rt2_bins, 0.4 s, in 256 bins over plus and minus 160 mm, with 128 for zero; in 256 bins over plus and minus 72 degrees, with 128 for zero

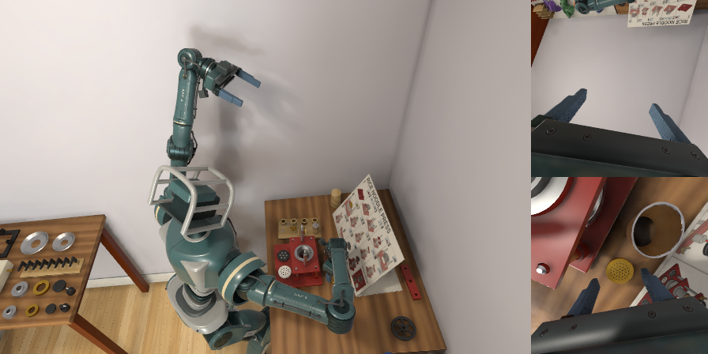R 401 -318 827, 0 0 -100, 100 9 0, 72. L 346 19 1596, 33 -86 -39, 91 40 -10, 110. Base. Camera -181 -744 2212, 39 55 -73, 74 -66 -10

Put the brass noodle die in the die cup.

0 128 128 107 128 128 128 87 128 128 128 128 128 128 0 128 128 128
